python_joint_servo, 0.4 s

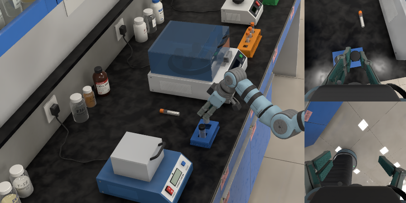R joints 68 0 46 0 -114 0, 552 -212 139, 0 0 -100, 0 -100 0, 120. L joints 44 32 67 13 -83 21, 555 503 102, 44 31 -84, 58 -81 0, 24. Torso joints 365. Camera -807 1111 1329, 76 -22 -61, -37 -92 -12
right.servo_j([1.186, 0.002, 0.803, 0.003, -1.987, 0.000])
right.gripper.move(0.120)
left.servo_j([0.769, 0.559, 1.167, 0.221, -1.448, 0.361])
left.gripper.move(0.024)
torso.move(0.365)

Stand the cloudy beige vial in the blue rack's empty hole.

right.servo_j([1.186, 0.002, 0.802, 0.003, -1.986, 0.000])
left.servo_j([0.755, 0.560, 1.169, 0.223, -1.436, 0.365])
left.gripper.move(0.018)
